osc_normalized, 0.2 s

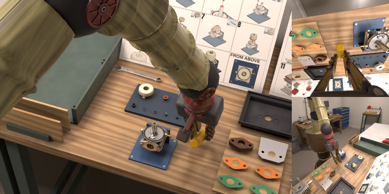R 585 -284 59, 34 -7 -94, 19 98 -1, 20. Base. Camera -183 -324 947, 68 16 -71, 25 -97 2

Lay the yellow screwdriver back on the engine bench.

[-0.041, 0.007, -0.121, 0.000, 0.000, 0.000, 0.74, 0.000, 0.000, 0.000]
